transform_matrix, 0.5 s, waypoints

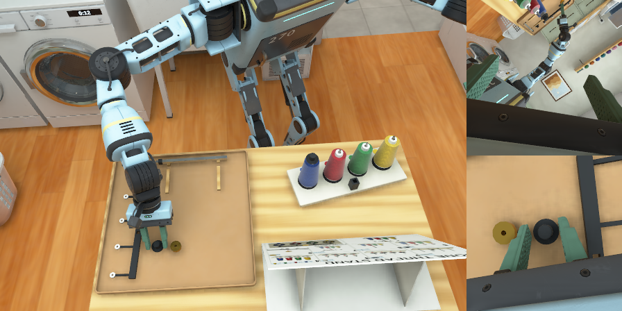R 495 -659 25, 46 -20 -87, -38 -93 1, 36. L 616 184 317, -27 -89 -38, 50 -46 73, 110. Base. Camera 954 -587 1008, -52 20 -83, 44 89 -6
right matrix: 0.807 -0.375 0.456 0.495 -0.319 -0.927 -0.197 -0.659 0.497 0.014 -0.868 0.025; gripper: 0.036
left matrix: 0.824 0.498 -0.270 0.616 -0.011 -0.462 -0.887 0.184 -0.566 0.734 -0.376 0.317; gripper: 0.110
base: 0.000 0.000 0.000

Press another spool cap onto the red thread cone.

right matrix: 0.807 -0.375 0.456 0.495 -0.319 -0.927 -0.197 -0.658 0.496 0.014 -0.868 0.026; gripper: 0.000
left matrix: 0.824 0.498 -0.270 0.616 -0.011 -0.462 -0.887 0.184 -0.567 0.733 -0.376 0.317
